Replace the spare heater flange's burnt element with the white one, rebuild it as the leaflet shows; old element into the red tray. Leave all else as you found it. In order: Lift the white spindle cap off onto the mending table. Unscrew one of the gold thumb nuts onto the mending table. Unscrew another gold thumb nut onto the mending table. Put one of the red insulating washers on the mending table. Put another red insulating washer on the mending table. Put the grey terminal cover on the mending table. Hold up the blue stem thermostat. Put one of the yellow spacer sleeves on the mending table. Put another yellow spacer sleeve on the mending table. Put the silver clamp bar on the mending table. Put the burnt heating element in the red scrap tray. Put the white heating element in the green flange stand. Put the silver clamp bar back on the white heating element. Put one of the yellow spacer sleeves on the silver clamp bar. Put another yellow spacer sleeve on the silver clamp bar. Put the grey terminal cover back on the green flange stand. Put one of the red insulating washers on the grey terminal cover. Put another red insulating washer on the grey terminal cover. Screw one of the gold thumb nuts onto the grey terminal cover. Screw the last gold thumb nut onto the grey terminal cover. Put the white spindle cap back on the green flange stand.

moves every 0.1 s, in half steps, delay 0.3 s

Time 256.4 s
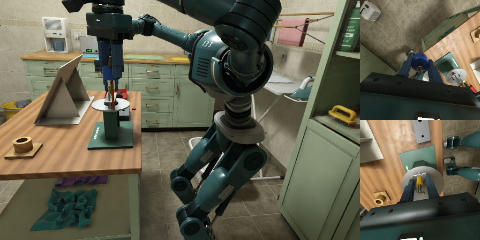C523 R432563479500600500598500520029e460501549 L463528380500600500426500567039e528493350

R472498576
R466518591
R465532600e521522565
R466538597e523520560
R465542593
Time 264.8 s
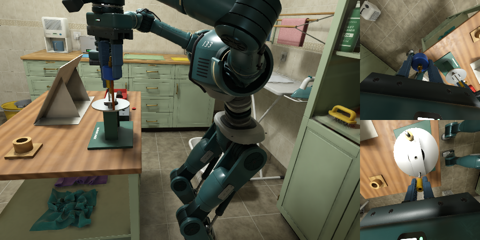C523 R437556455500600500598500519015e459498527 L463528380500600500426500567039e528493350

R502548499
R503532501501500502514
R503514501
hold
hold
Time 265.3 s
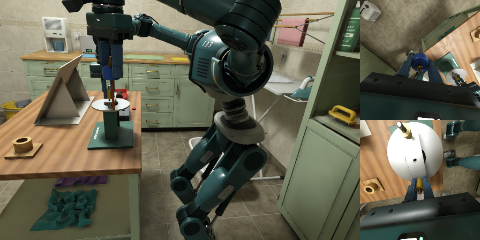C523 R437568455500600500598500519015e457503526 L463528380500600500426500567039e528493350

hold
hold
R497488499 L495494512
R498472501499500498540 L490486528
R498452501500498500540 L482482556
R500440506500500500537 L475484579
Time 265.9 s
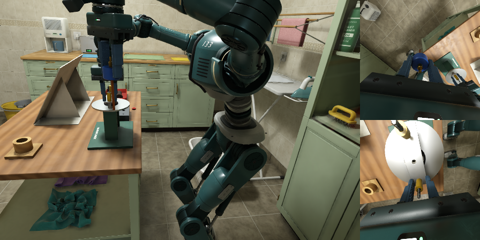C523 R437569455499600500598500519029e457503526 L463528381500600500426500567039e528493351

R498446521500500500500 L472488595
R497462543 L468490603
R497486568 L466492603e445468558
R495504588 L468496603e447468563
R495522596 L470498602e449476565
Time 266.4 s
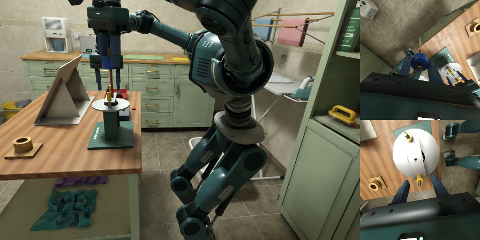C523 R437556458500600500598500520065e459497531 L457524399500600500426501567039e515486361

R495532596e515510587 L468502603e447482570
R495540596e519514584 L466506603e446486574
R496542592 L467508601e451492577
R496550587 L469514600e454498578
R498556585 L469518600e457502581
